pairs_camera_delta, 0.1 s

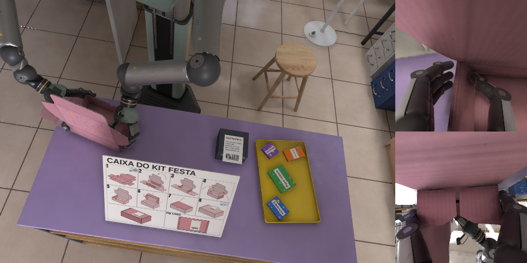R -474 -82 1147, 72 56 41, 38 -81 45, 126, tips 0 -90 136, 23 76 145, 0 79 144, -23 82 141. L -297 36 1096, -26 91 32, -94 -31 12, 32, tips 0 26 145, 23 -23 146, 0 -23 147, -23 -23 147. Base. Camera 1899, 10 -44 -89

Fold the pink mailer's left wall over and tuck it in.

R: position x=+0 y=+1 z=+1 rotation rx=-0.2 ry=-0.1 rz=+0.0 thumb thumb_x=+0 thumb_y=+8 thumb_z=+5 index index_x=+0 index_y=-11 index_z=+4 middle middle_x=+0 middle_y=-3 middle_z=+1 ring ring_x=+0 ring_y=-1 ring_z=+0 | L: position x=+0 y=+0 z=+0 rotation rx=+0.0 ry=+0.0 rz=+0.0 grip=-2 thumb thumb_x=+0 thumb_y=-2 thumb_z=+0 index index_x=+0 index_y=+0 index_z=+1 middle middle_x=+0 middle_y=+0 middle_z=+0 ring ring_x=+0 ring_y=+0 ring_z=+0 | base forward=+0 left=+0 turn_left=+0.0
